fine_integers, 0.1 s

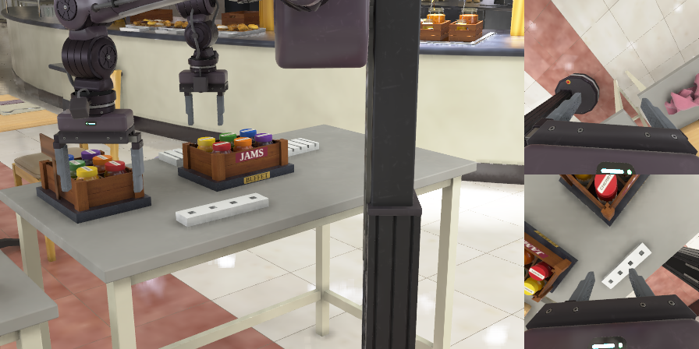R 327 -170 216, 0 -1 -100, -100 4 0, 63. L 402 423 243, 0 0 -100, 100 -2 0, 110. Base. Camera 45 1484 586, 8 -95 -29, -100 -8 -2
32694,-16970,21624,21688,-22663,55,6251,40196,42327,24284,-22422,-22003,31,11000,0,0,0

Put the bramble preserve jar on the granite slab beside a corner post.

33374,-15181,21272,21734,-22686,12,6251,40099,42385,24322,-22423,-22007,33,11000,-1,-4,-5
